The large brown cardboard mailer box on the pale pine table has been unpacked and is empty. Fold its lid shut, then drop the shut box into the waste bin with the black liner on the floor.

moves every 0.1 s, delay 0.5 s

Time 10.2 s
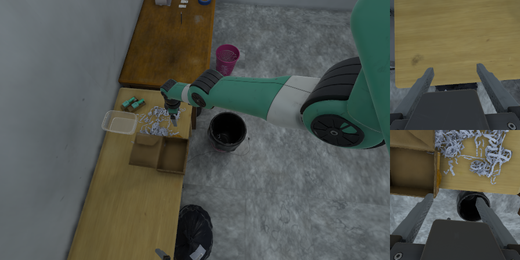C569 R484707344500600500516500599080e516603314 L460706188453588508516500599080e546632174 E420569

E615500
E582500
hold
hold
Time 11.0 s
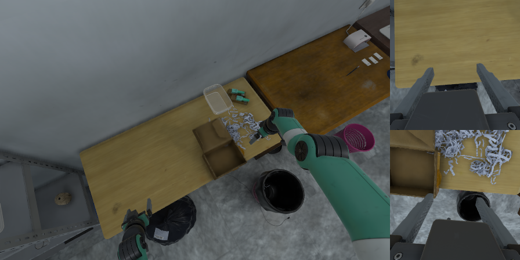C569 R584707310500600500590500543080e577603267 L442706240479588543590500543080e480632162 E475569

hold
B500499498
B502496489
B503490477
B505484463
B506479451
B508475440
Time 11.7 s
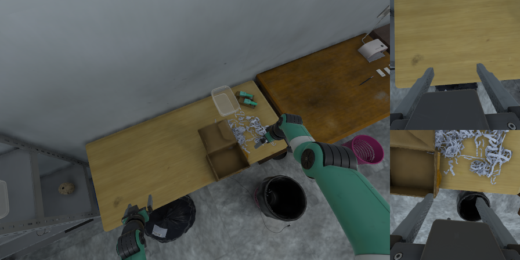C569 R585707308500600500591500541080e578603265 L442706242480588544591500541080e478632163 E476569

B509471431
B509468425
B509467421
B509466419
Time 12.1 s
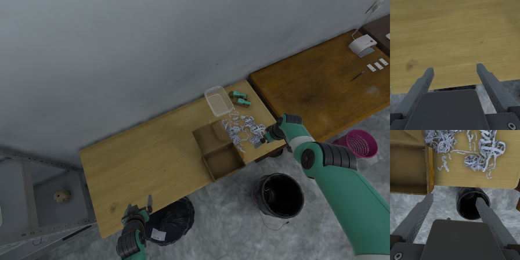C569 R586707308500600500591500541080e580603265 L442706242480588544591500541080e478632164 E476569

B509466420
B509468424
B508471430
B508474438
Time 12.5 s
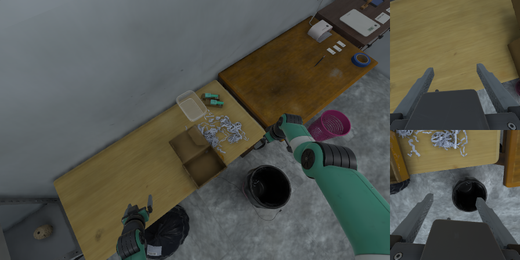C569 R585707308500600500591500541080e582603265 L442706242480588544591500541080e479632165 E476569

B507478448
B505483460
B503489473
B502494486
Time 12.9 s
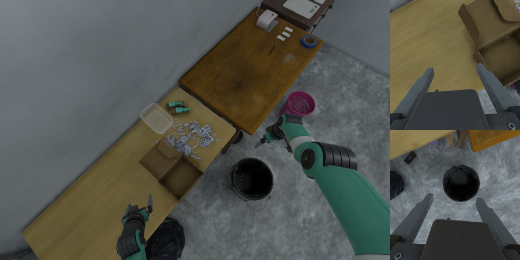C569 R586707308500600500591500541080e581603265 L442707242480588544591500541080e478632165 E476569

hold
hold
hold
hold
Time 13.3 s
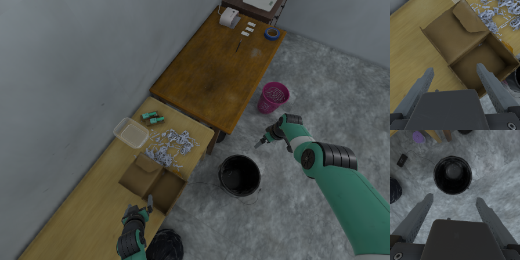C569 R586707308500600500591500541080e579603265 L442707242480588544591500541080e478632163 E476569

hold
R489500508503498500500 L499503501501495495492
R479499517506497500500 L498505503503490489481
R469494532510495500500e482503500 L496507505505485484500
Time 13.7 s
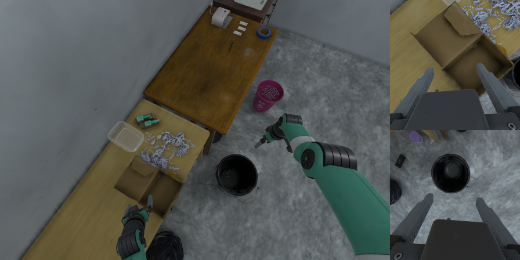C569 R585707308500600500591500541080e578603265 L442706242480588544591500541080e478632163 E476569

R465488541513495500491 L494507507506482481487
R461490537513494500500e478515489 L494506507507482482500
R456494526511494501500e477522482 L493504506506484484500
R453500514509493501500 L494502505505486486500
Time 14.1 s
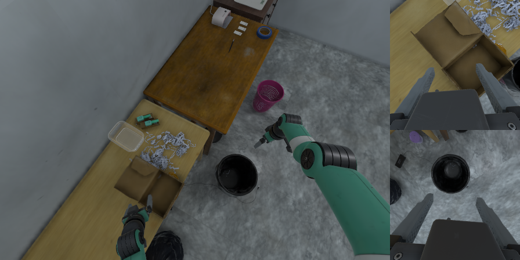C569 R583707310500600502591499542080e577603266 L442707242482588544590496544063e478632163 E476569

R447503508509493502492 L493501505505486486489
R435503504510491504500 L490500507507483484500
R423503498511489505491 L487499509508481482489
R414501491512488507500 L483497509510479480500
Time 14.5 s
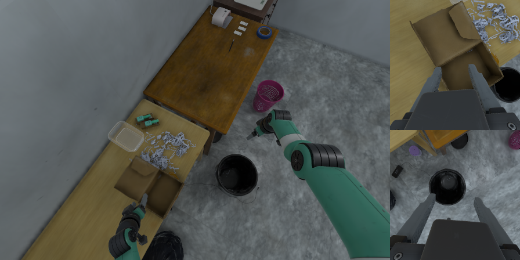C569 R572705321500599514588494547071e570606264 L440709244490588547578477559050e476632167 E476569

R411498484512488507491 L481495510510478480490
R411494477512487509500 L478493509511477480500
R414491470511487510491 L476491509511476480490
R417488463511487511500 L473489508512476480500
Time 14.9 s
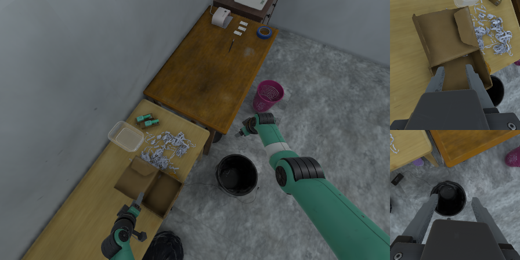C569 R554705322495597524584491554054e562613256 L438709246496586552562462568028e474632170 E476569

R420485456510486511492 L470488507512476481494
R424482450509486512500 L468487505513476481500
R429479444508486513500 L465485504513476482500
R434476439507486514500 L463484502514476482500
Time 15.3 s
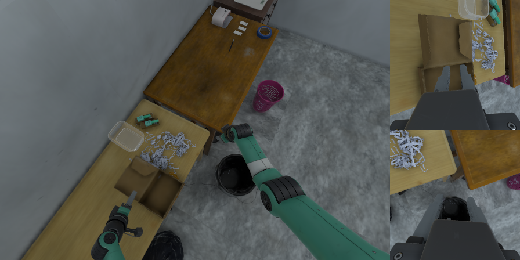C569 R527704317484593534577490563036e555621243 L432708249500580560535443575006e470631173 E476569

R440473434506486514500 L460482500514476483500
R446469430505485514500 L458482497515476483500
R453467429504485514497 L457481495514477484500
R461467432503486514500 L458482493514478486500
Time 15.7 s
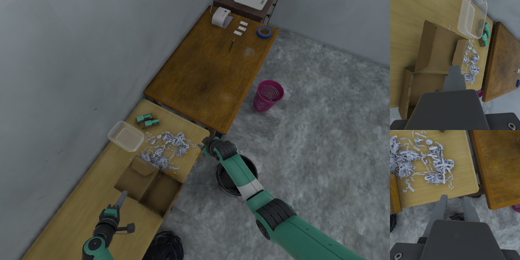C569 R504699303469586540569491572028e554627229 L422704251499571570503430571000e465630174 E476569

R470472442502488512500 L464485493511482488500
R482481461 L476490494508488493500
L487495497504493496500
L495498499
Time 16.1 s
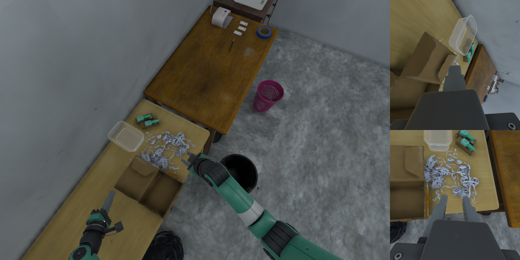C569 R487691282452578539558495581028e559631216 L410699250492561579474422557000e460629175 E476569

hold
hold
hold
hold
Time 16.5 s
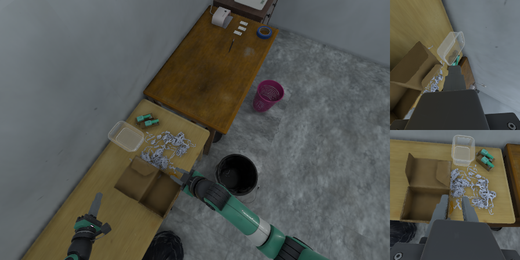C569 R480684268441572535550499586025e564632209 L401695248485553583458420544000e456629175 E476569

hold
R500501500 L500501500
R500504500e500504500 L500504500e500504500
R500509500e500510500 L500509500e500509500
R499516500e500517500 L500516500e500517500
R500523500e500523500 L500524500e499523500
R500530500e500527500 L500531500e497526501
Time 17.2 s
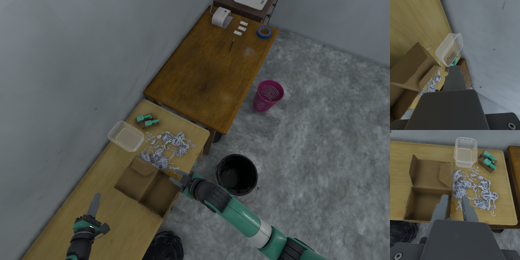C569 R479683267440572535550500587025e564632209 L401695248484553583457421543000e456629175 E476569

R500535500e499529500 L500535500e495527502
R500535500e500529500 L500534500e496528502
R500533500e500529500 L500532500e497528501
R500529500e500529500 L500529500e500529500
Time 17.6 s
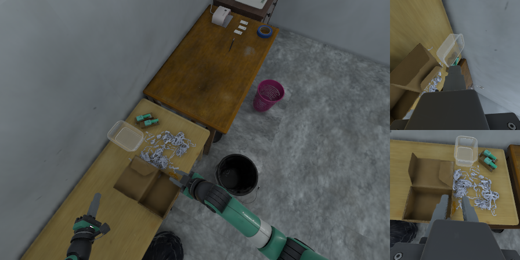C569 R479684267440572535550500587025e564632209 L401695248484553583457421543000e456629175 E476569

R500528500e500529500 L500529500e500529500
R500529500e500529500 L500529500e499529500
R500529500e500529500 L500529500e500529500
R500528500e500529500 L499528500e500529500
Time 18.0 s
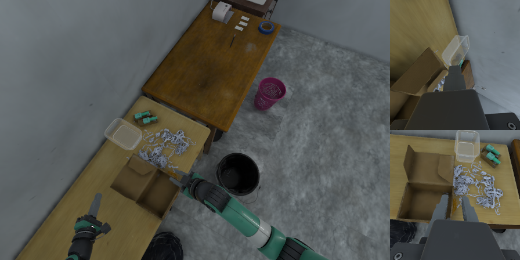C569 R479685267440572535550500587025e564632209 L401696248484553583457421543000e455628175 E476569

R500528500e500529500 L499528500e500529500
R500528500e500529500 L500528500e501530499
R500529500e500530500 L500529500e501530500
R500530500e500530500 L500530500e500530500
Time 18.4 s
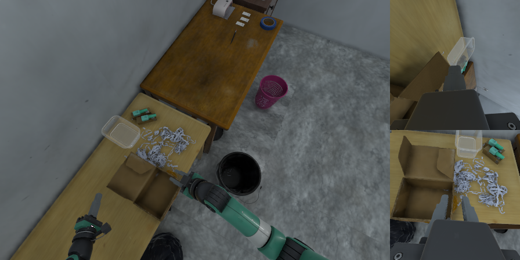C569 R479685267440572535550500587025e564632209 L401697248484553583457421543000e455628175 E476569

R500530500e500530500 L500530500e500530500
R500530500e500530500 L500530500e500530500
R500529500e500530500 L500529500e500530500
R500529500e500530500 L500529500e501530500
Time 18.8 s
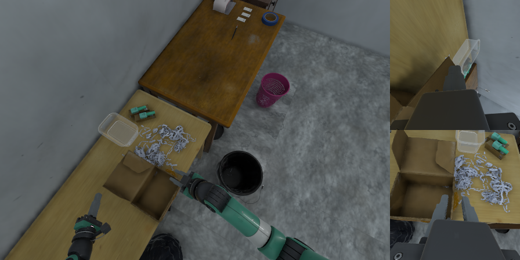C569 R479685267440572535550500587025e564632209 L401696248484553583457421543000e455628175 E476569

R500529500e500530500 L500529500e501530500
R500527500e500530500 L500527500e502531499
R500523500e501529500 L500523500e505531498
R500516500e501522500 L500517500e504524498
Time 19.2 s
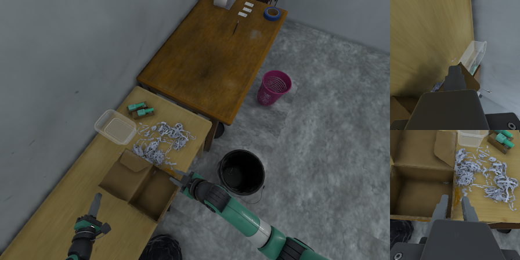C569 R479685267440572535550500587025e564632209 L401696248484553583457421543000e455628175 E476569

hold
hold
hold
hold
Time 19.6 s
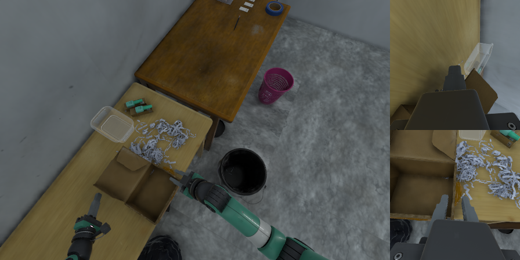C569 R479684267440572535550500587025e564632209 L401696248484553583457420543000e456628175 E476569

hold
hold
R492514505501500502500 L505502508501500502500
R485526509502500503500 L511504515502500504500
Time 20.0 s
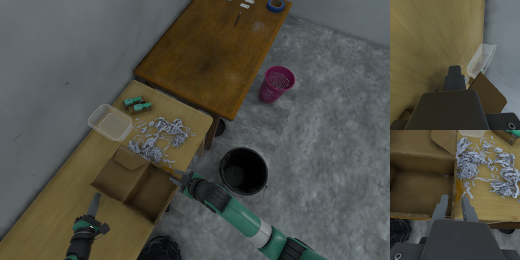C569 R479683267440572535550500587025e564632209 L401695248484553583457421543000e456629175 E476569

R481534512 L515507521503500504500
R482533511501500502500 L516509523502500504500
R487525508 L514509522
R491517505500500501481 L513509521
L512510519
R498505501 L511510517
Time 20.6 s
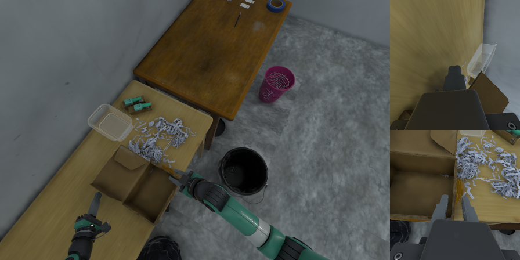C569 R477687269439571535550500587025e561632211 L402695251483552584459419542000e457629176 E476569

L507508512
L504505507
hold
R500503500500500500497
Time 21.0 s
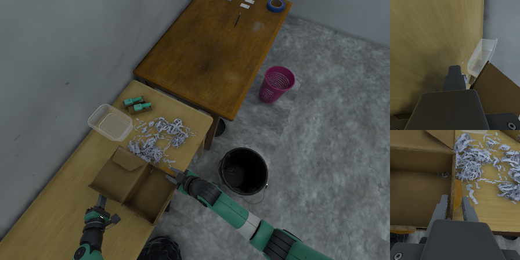C569 R473695271438569536550500587017e557631215 L407698258482550584461417541000e456628179 E476569

hold
hold
L500500500
hold
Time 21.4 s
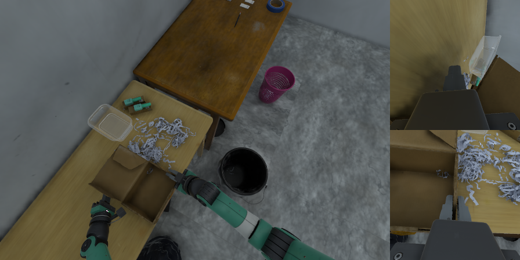C569 R472695272437569536550500587008e557631215 L409700261482550584461417541000e455627182 E476569

hold
L498484502502502500500
L497467502503503500500
L496451502504503500500
L498443500
R500503499499500499500 L502443498500500500500
L507445495499498501500
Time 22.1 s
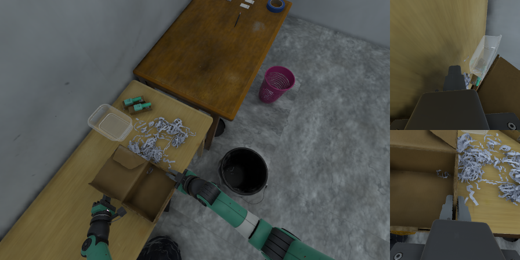C569 R472695272437569536549500587008e557631215 L409700261482550584461417541000e455627182 E476569

L514448491498496502500
L520451487498495504500
L528455484498495507500
L534459480498496510500
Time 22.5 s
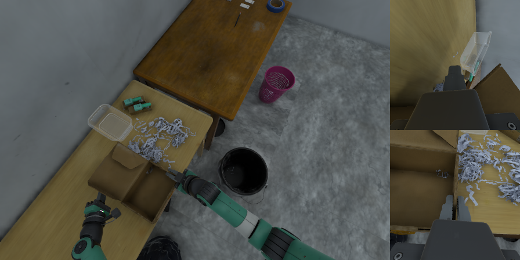C569 R472695272437569536550500587008e556631215 L408687262484548586462416540000e462630176 E476569

L541466477497498512500
L547473473495499512500
L551483472492500511500
L553492472491501510500
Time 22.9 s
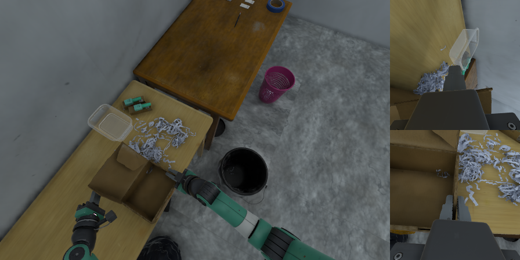C569 R472695272437569536550500587008e556631215 L412671259480550584463416541000e473632168 E476569

L548500475491501508500
R501502498499500499518 L540505479492501506500
R502501498 L530507484494501503500
R504497497 L521507489496501502500
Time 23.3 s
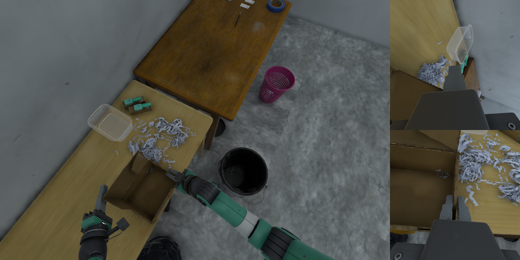C569 R472695272437569536550500587008e556631215 L425662252472551581471415544000e485631156 E476569

R512479493 L515506492497501501500
R521463491 L511506495497501501500
R527463500499498502500 L512508494497501500500
R527474515498496504496 L514511493496501500500
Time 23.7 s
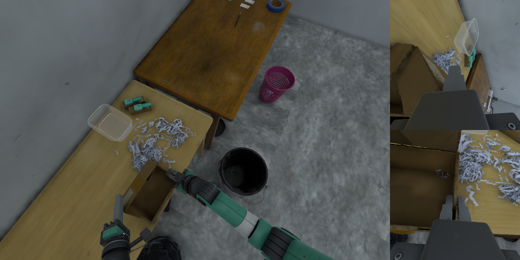C569 R472695272437569536550500587011e556631215 L439661245468556576479417552000e488628143 E476569

R521487527498495505500 L520517491494502501500
R515494531498494505494 L525524489492503502500
R508498527498494505500 L527531486490503504500
R501500522497493506492 L526536485490504505500
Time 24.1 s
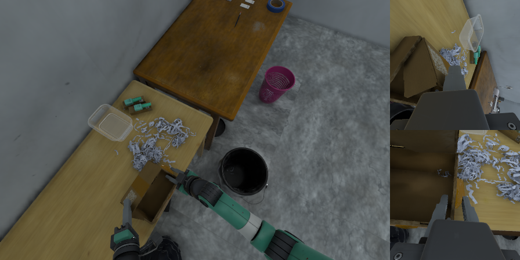C569 R476690270438570535550500587026e562632211 L444663243468558575480419555000e487627140 E476569

R491502515496491508500 L522539488491503504500
R481504509495488510493 L517540490493501501500
R472507503495487512500 L512538493
R469508499495487512500 L508533496
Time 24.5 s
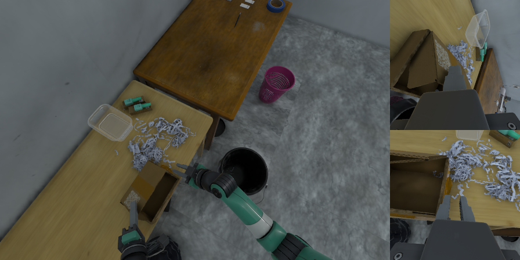C569 R482685277433568530545505589017e562631213 L450669240469563571482422560000e482626136 E476569

R476506498496491510500 L504523497
R486503498
L501506499
hold
